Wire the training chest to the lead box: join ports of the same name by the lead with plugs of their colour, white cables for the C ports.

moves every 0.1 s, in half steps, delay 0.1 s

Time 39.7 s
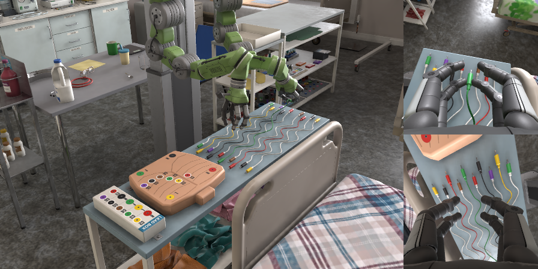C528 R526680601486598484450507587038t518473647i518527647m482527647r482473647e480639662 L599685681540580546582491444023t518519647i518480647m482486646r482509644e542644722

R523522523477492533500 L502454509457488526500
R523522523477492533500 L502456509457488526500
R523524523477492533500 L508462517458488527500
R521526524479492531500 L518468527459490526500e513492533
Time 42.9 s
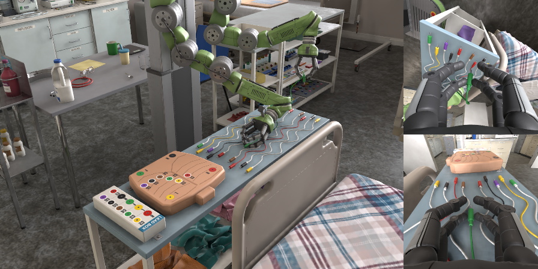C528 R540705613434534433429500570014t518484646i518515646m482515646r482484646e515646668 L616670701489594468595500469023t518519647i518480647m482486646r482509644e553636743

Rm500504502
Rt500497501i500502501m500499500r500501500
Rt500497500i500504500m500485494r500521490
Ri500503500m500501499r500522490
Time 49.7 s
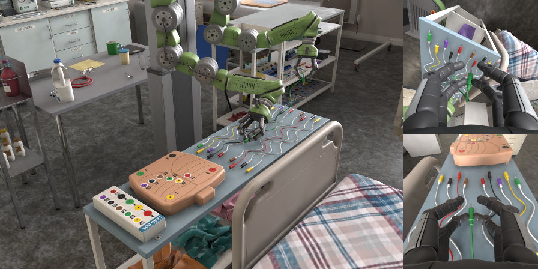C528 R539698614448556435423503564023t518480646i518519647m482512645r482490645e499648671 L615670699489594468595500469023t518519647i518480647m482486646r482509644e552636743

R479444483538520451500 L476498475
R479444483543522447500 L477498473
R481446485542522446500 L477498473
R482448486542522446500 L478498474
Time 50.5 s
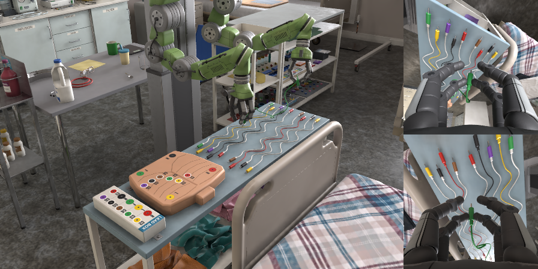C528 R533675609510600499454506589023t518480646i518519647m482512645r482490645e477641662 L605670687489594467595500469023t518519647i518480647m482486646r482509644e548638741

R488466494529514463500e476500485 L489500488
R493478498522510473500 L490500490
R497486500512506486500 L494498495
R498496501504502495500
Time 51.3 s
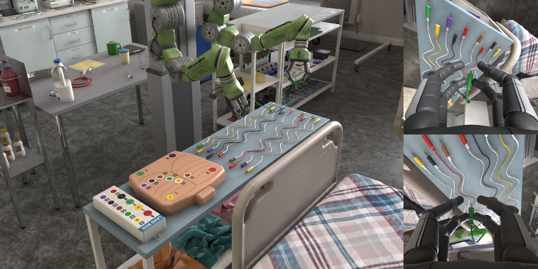C528 R532670609532594513463500593023t518480646i518519647m482512645r482490645e473642660 L603670685489594467595500469023t518519647i518480647m482486646r482509644e547639741

hold
hold
B500499500
B499495500
B498489500
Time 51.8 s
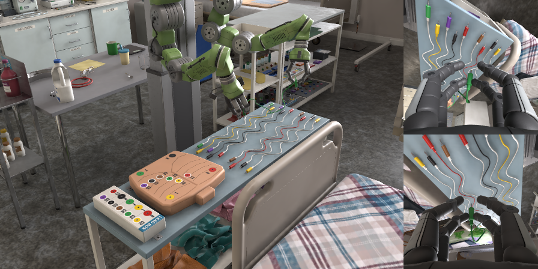C528 R532670608532594513463500593023t518480646i518519647m482512645r482490645e473642659 L603670685489594467595500469023t518519647i518480647m482486646r482509644e547639740

B496482500
B495476500
L492496496502500499500 B494471500
B493466500
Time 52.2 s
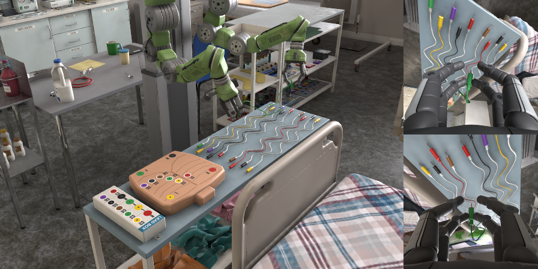C528 R523670602532594513463500593023t518480646i518519647m482512645r482490645e464642653 L595670679489594467595500469023t518519647i518480647m482486646r482509644e538639734

B492461500
B492456499
B491452499
B489448500
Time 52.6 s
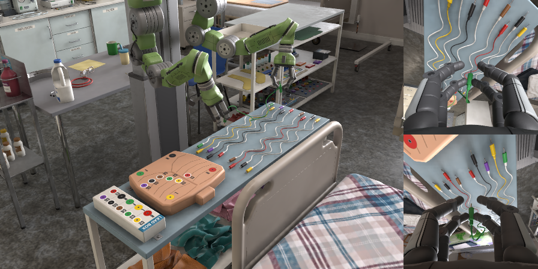C528 R508669591532594513463500593023t518480646i518519647m482512645r482490645e449642642 L579670667489594467595500469023t518519647i518480647m482486646r482509644e523639723

B488445500
B488441500
B488439499
B488437499
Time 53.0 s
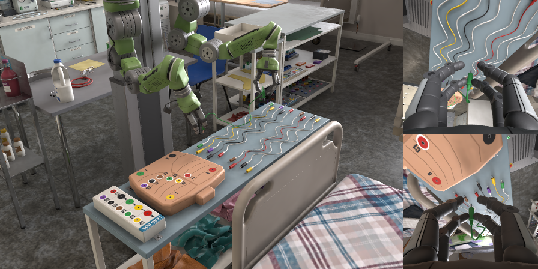C528 R489669578532594513463500593023t518480646i518519647m482512645r482490645e433642631 L560670654489594467595500469023t518519647i518480647m482486646r482509644e507639712

B487435500
B487434500
B486434500
R497498502 B486433499
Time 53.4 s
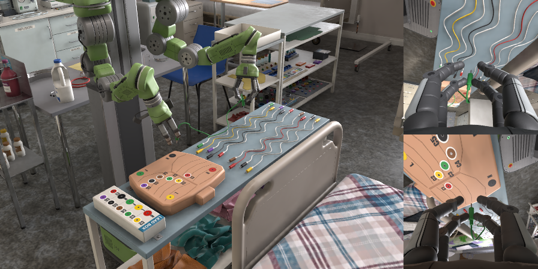C528 R461670558532594513463500593023t518480646i518519647m482512645r482490645e403642610 L533670634489594467595500468023t518519647i518480647m482486646r482509644e477639691

B487434499
B487435500
B487436500
B488439500
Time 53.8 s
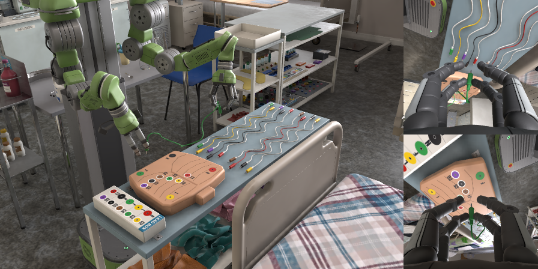C528 R437670541532594513463500593023t518480646i518519647m482512645r482490645e379642593 L509670617489594467595500468023t518519647i518480647m482486646r482509644e453639673

B489442499
B489445499
B489448500
B490452500
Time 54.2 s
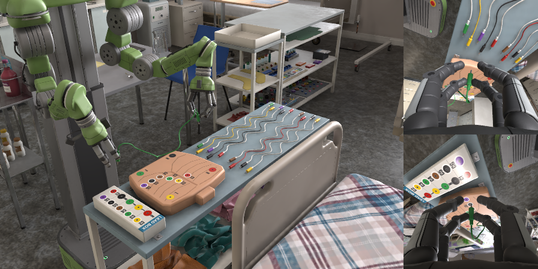C528 R418670528532594513463500593023t518480646i518519647m482512645r482490645e363642581 L490670604489594468595500468023t518519647i518480647m482486646r482509644e437639662

B491456500
B492461500
B493467500
B495472500
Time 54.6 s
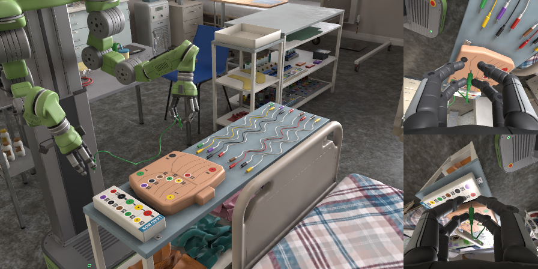C528 R401670516532594513463500593023t518480646i518519647m482512645r482490645e343642568 L473669592489594468595500468023t518519647i518480647m482486646r482509644e418639649

B496477500
B497483500
B497489499
B499495500
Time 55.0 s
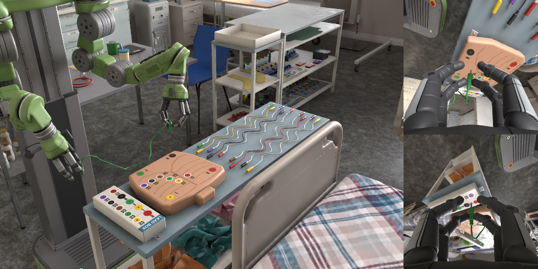C528 R395670512532594513463500593023t518480646i518519647m482512645r482490645e338642564 L467670587489594468595500468023t518519647i518480647m482486646r482509644e412639644

hold
hold
hold
hold
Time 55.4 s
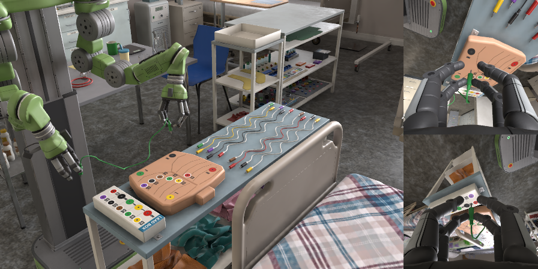C528 R395670512532594513463500593023t518480646i518519647m482512645r482490645e337642563 L467670588489594467595500468023t518519647i518480647m482486646r482509644e411639644

hold
hold
hold
hold
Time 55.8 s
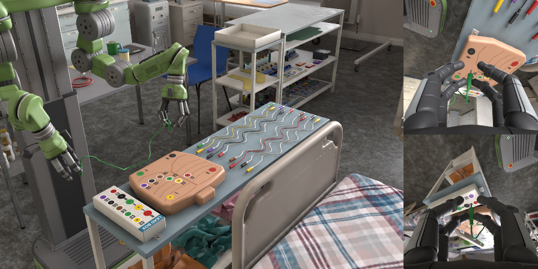C528 R395670512532594513463500593023t518480646i518519647m482512645r482490645e337642563 L467670587489594467595500468023t518519647i518480647m482486646r482509644e411639644

hold
hold
R521500521500500497500e502498499 L476500475501500502500e497510492
R547502542502500493500e503498508 L451500449e492514486
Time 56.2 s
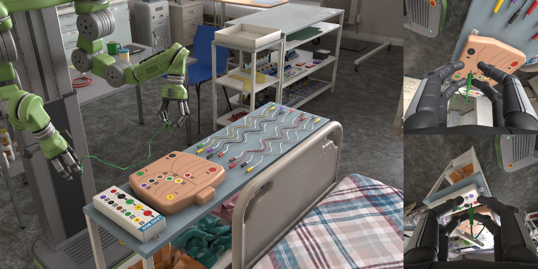C528 R396670512532594513463500593023t518480646i518519647m482512645r482490645e337642563 L466670587489594468595500468023t518519647i518480647m482486646r482509644e411639644

R568506549503500490500 L436500433501502504500
R578508543503500488500 L429500426499502506500
R586512510503500488500 L428502422499502506500
R586514475503500490500 L429504423500502507500
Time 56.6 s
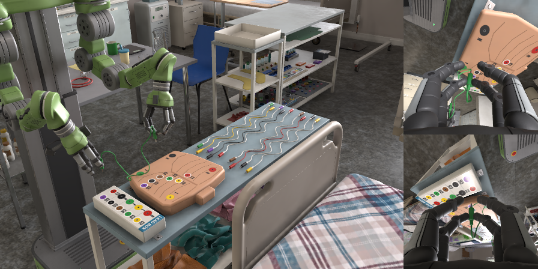C528 R414672521539591515463500593023t518480646i518519647m482512645r482490645e342646563 L450670569486594469594503467023t518519647i518480647m482486646r482509644e408641639

R579524452501500492500 L439516426502502509500
R566536445501500492500 L454530437501504512500
R544548459 L475552464
R521554479 L493570490501502504500
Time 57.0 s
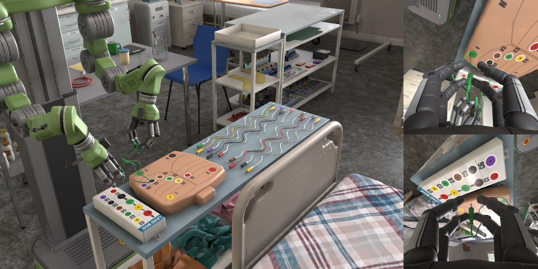C528 R429680510543589517463500593023t518480646i518519647m482512645r482490645e351646554 L440677556479593471593510465023t518519647i518480647m482486646r482509644e408642633

R505546494 L500560503498500501500
R500532500 L499538506
R498520501 L498522504
R498512501 L500514503
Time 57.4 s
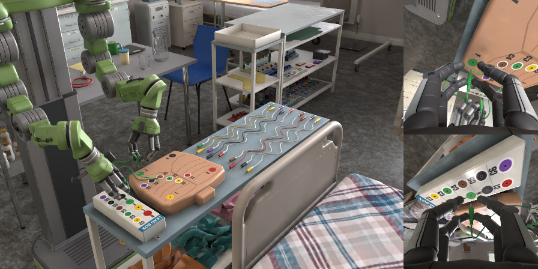C528 R430687509543589517463501593023t518480646i518519647m482512645r482490645e351649554 L440687556478593470593511465023t518519647i518480647m482486646r482509644e408647634

R497508500 L500508500
R497504500 L500506500
hold
hold
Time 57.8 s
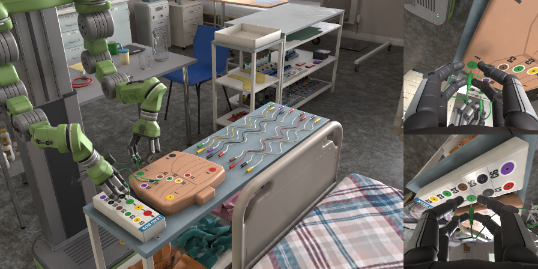C528 R430689509544588516463501593023t518480646i518519647m482512645r482490645e351650554 L440689556478593470593511465023t518519647i518480647m482486646r482509644e407648634

R500498503
hold
hold
hold
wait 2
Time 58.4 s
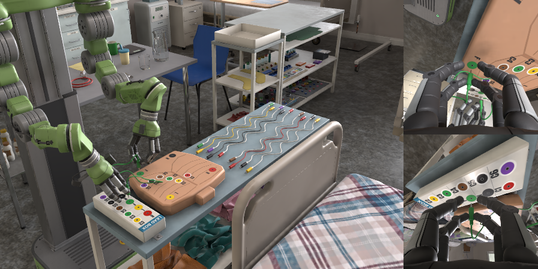C528 R430689509544589516463501593023t518480646i518519647m482512645r482490645e351650554 L440689556478593470593511465023t518519647i518480647m482486646r482509644e407648634

hold
R502508503504498499500 L500506503502500499500
R505518504507498500500 L500514503
R504518502504498502500 L500516500
R500512503 L500512500
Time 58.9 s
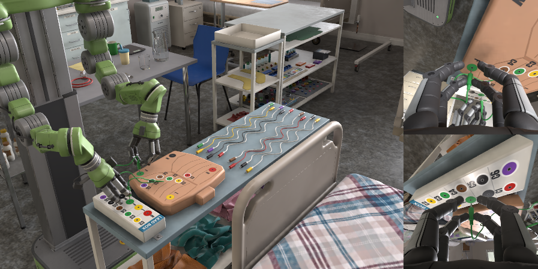C528 R431692509543588520462498592023t518480646i518519647m482512645r482490645e352653552 L440691556479593471593511465023t518519647i518480647m482486646r482509644e407649634

R497508502500500500500 L498508501
R497506502 L498504504
L497502502500500500500
R500502503 L498504501
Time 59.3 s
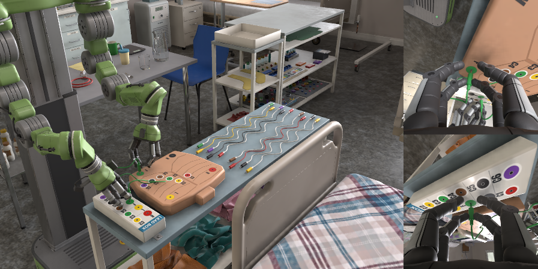C528 R430694510543588520462498592023t518480646i518519647m482512645r482490645e352655552 L440693556479593471593511465023t518519647i518480647m482487646r482509644e407650635

hold
hold
hold
R498502501495500506500 L497504502503500500500
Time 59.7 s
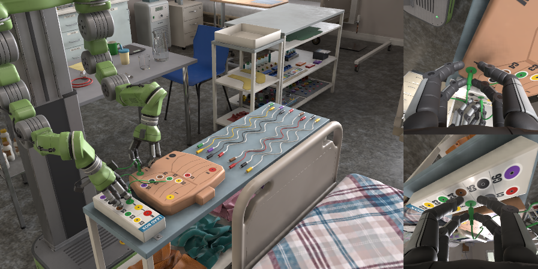C528 R431694510543588520462498592023t518480646i518519647m482512645r482490645e352655553 L440693556479593471593511465023t518519647i518480647m482487646r482509644e407650634

R498504501490502513500 L498506501506500498500
R500504503489502521500 L498508501508500497500
R502504503489500526500 L500510503509500496500
R501504502492500519500 L500506503508500497500
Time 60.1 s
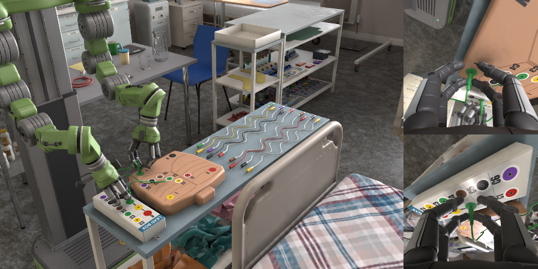C528 R430695510533594514463500593023t518480646i518519647m482512645r482490644e354654553 L440694556480595475593511466023t518519647i518480647m482487646r482509643e407649633

R498502501494500509500 L498506501
R498504501498500504500
R498504501
hold
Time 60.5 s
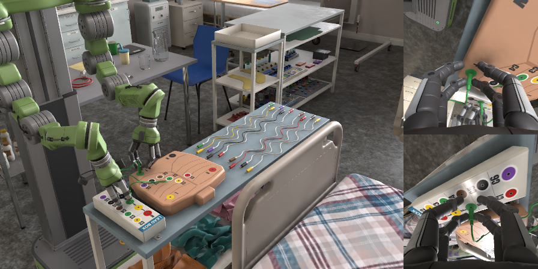C528 R430695510527596511463500593023t518480646i518519647m482512645r482490644e357652553 L440695556481595477593510466023t518519647i518480647m482487646r482509643e408649632

hold
R498500501t500503500i500497500m500504502r500495502 L497500502t500497500i500503500m500498501r500506503
R500496503t500503499i500495499m500499500r500500501 L497496502t500496499i500505499m500503500r500502502
R500496503t500508497i500487496m500490497r500509497 Lt500498500i500503500m500497501r500507503
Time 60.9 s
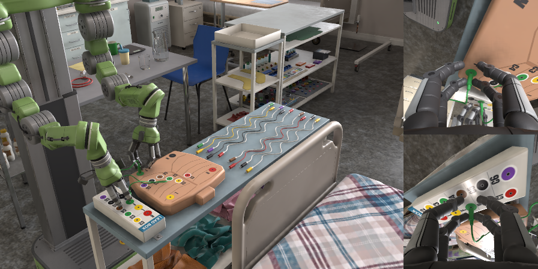C528 R430695510526596511463500593019t518482646i518517646m482513646r482488645e358652553 L440694556481595477593511466018t518517647i518483646m482486646r482512645e408649632

Rt500501500i500499500m500504501r500495501 Li500501500m500497501r500506502
L497496502m500496500r500506501
R500494503498500501500m500506501r500493501 L497494502502500499500m500498500r500502500
R500490503498500507500t500499501m500503501r500497501 L496490501504498492500
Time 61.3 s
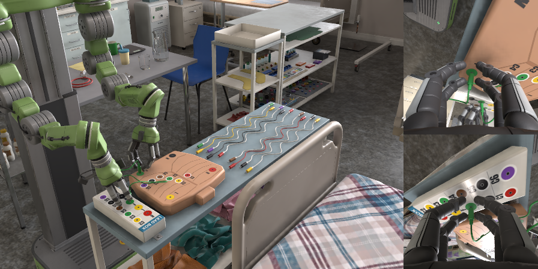C528 R430694510526596511463500593014t518484646i518515646m482516646r482484646e358651553 L439694556481596478593511466017t518517647i518484646m482483647r482517647e407649633

R501486502496500511500m500501500 L496486498508496484500m500501500r500499500
R504482502494500512500m500499500r500501500 L496486498509496483500
R504484502496500511500 L496488498506498485500
R500492503498500507500 L496492498504500492500
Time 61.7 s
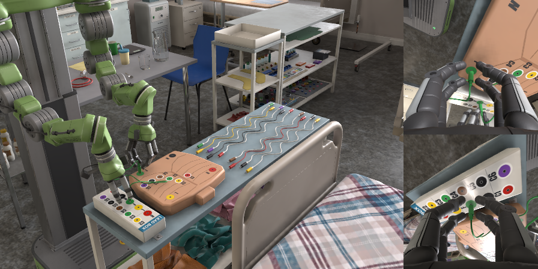C528 R431691510519598507463500593016t518483647i518516646m482517647r482483647e361649553 L439692556492598482595503469017t518517647i518484646m482484646r482517647e406648632

L496496501502500496500
R500498503
hold
hold
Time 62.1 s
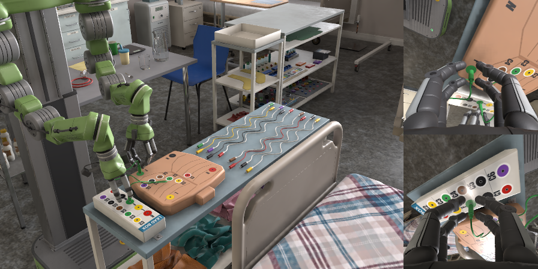C528 R431691510517598507463500593016t518483647i518516646m482517647r482483647e362647553 L439691556495599484595500469017t518517647i518484646m482484646r482517647e405648631

R498498501
Lt500503500i500497500m500510499r500491500
Lm500518492r500482492
Li500497500m500518492r500482492
Lm500518491r500482491
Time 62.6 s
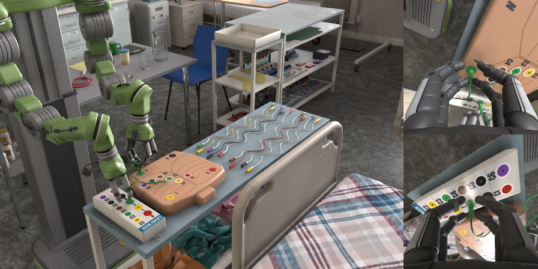C528 R431691510517598507463500593016t518483647i518516646m482517647r482483647e362647553 L439691556495599484595500469022t518519647i518481646m482491644r482509645e405648631

Lm500517491r500483491
hold
hold
Lr500483491
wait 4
L500496503
hold
hold
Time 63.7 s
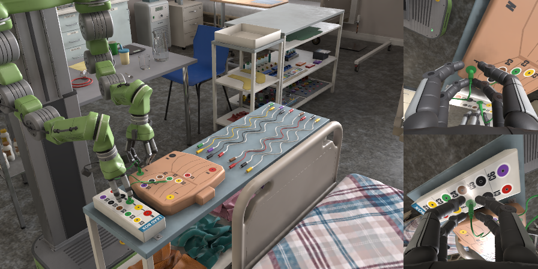C528 R431691510517598507463500593016t518483647i518516646m482517647r482483647e362647553 L439691556495599484595500469023t518520647i518480647m482492644r482509645e405648631

hold
Rt500497500i500504500m500482493r500518493
Rm500482492r500518492
Rm500482492r500518492
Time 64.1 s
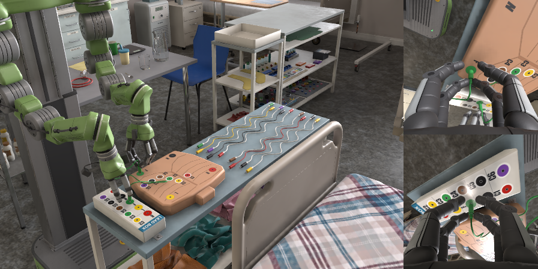C528 R431691510517598507463500593021t518481647i518518646m482509644r482491644e362647553 L439691556495599484595500469023t518520647i518480647m482492644r482509645e405648631

Rm500483491r500517491
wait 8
R497496502
hold
hold
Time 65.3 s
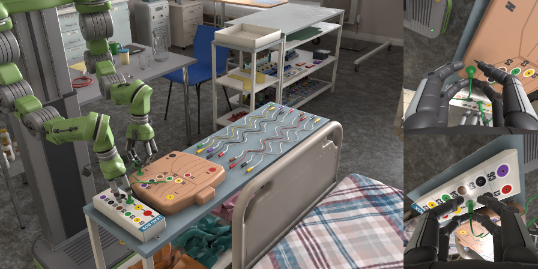C528 R431691510517598507463500593023t518480647i518520646m482509644r482491644e362647553 L439691556495599484595500469023t518520647i518480647m482492644r482509645e405648631

hold
R498500501 L500500503
R497502500498500501500 L501502504
R496506501 L501506504
R497512502 L498512504
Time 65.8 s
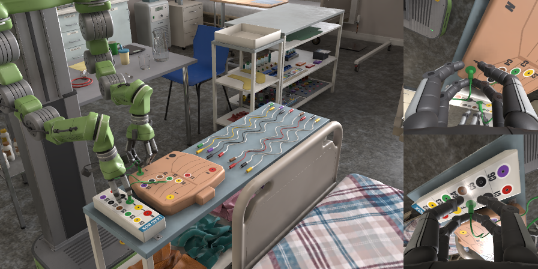C528 R431691510516598506463500593023t518480647i518520646m482509644r482491644e362647553 L439691556495599484595500469023t518520647i518480647m482492644r482509645e405648631

R497518502 L498518504
R496522501 L500522503
R496526501 L500524503
R497526502r500513494 L498524504
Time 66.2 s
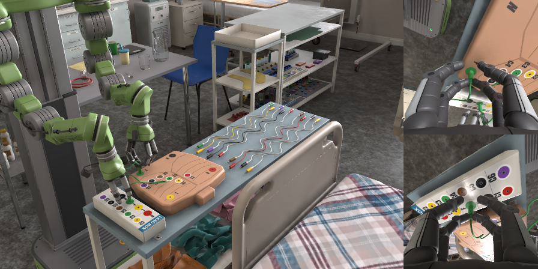C528 R430692510517598506463501593023t518480647i518520646m482509643r482491643e361648553 L439693556495598483595499469023t518520647i518480647m482492644r482509644e405649632

R497522502 L499524506m500512495
R497524502m500488495 L499524506r500486494
Rr500514494
Rm500488495 L499524506
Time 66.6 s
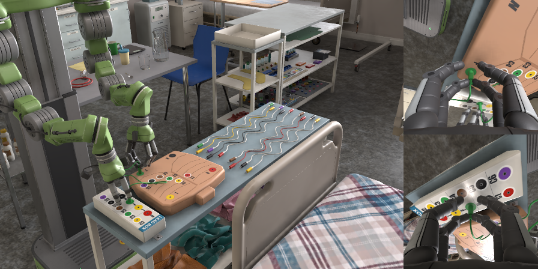C528 R430693510518598506463501593023t518480647i518520646m482509643r482491642e361649553 L439693556495598481595499469023t518520647i518480647m482492643r482509643e405649632

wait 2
R497508502t500501500m500507504r500493504 L500508503t500498500i500501500m500494504r500505503
R498494501t500507497i500491497m500499501r500500501 L500496503t500494498i500508498m500500502r500499501
R498492501t500514495i500481493m500489496r500511497 L500494503t500493498i500509498m500501501r500497500
Rt500510496i500486495m500490496r500510496 Lt500499500i500501500m500493502r500507502
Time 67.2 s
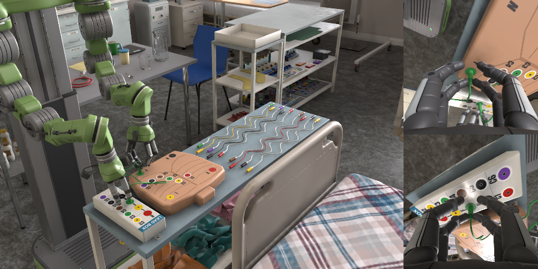C528 R430693510516598507463500593014t518485645i518515645m482511645r482489644e361648553 L439692556495598483595500469016t518516646i518484646m482489645r482510645e405648632

Rt500496502i500505503m500507502r500492503 L497496502m500492502r500509502
R496492505t500492504m500509503r500490503 L498492504m500491502r500509502
R493478500m500509503r500490503 L502474509m500497501r500503501
R486464495m500503501r500496501 L507456520m500501500r500499500
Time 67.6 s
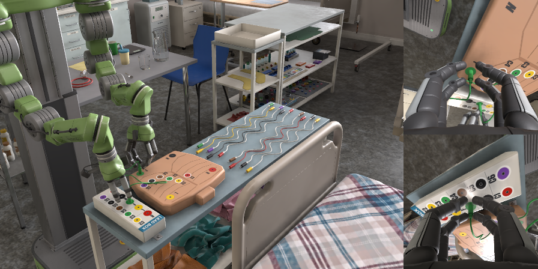C528 R430691510516599506463500593013t518485646i518514646m482516646r482484646e361647553 L439691556495599484595500469016t518516646i518484646m482482647r482518647e405647632

R474448492502500499500r500501500e496498491 L518440534498498501500
R460440490m500499499e490498487 L530434550497498502500
R445446487502500496500 L547450565494500502500
R431458482502500493500m500499500 L561468574494502502500
